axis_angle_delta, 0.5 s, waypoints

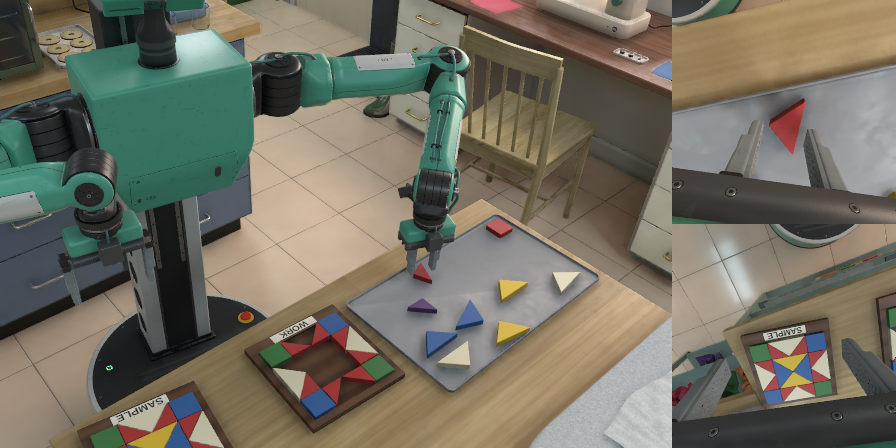R 443 -233 1042, 0 0 -100, 0 100 0, 110. L 448 411 818, 0 0 -100, 20 98 -1, 41. Base. Camera 1350 -375 1853, -67 41 -62, 50 86 4

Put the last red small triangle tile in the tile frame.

right position: 0.0 0.0 0.0
left position: 0.0 0.0 -1.2
base: 0.0 0.0 0.0
